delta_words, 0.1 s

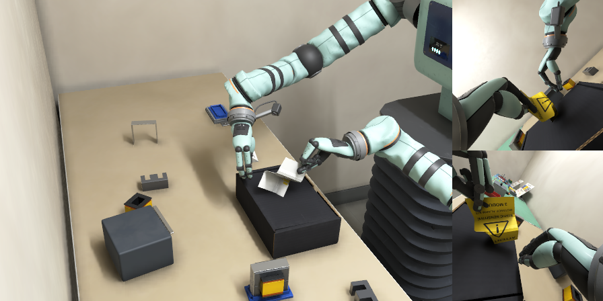R 45 641 954, 12 95 -28, -24 -25 -94, 0, tips 13 36 105, 18 44 105, 4 41 105. L 156 612 924, -67 71 -22, 67 71 22, 0, tips 6 -45 100, 16 -31 100, 5 -39 53. Base. Camera 1542, 0 52 86, 100 1 0

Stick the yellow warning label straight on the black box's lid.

R right 0t500504499i500497499m500499499 L right 2 down 3 tipaway 0t508496499i499500500m500500500 B500500500
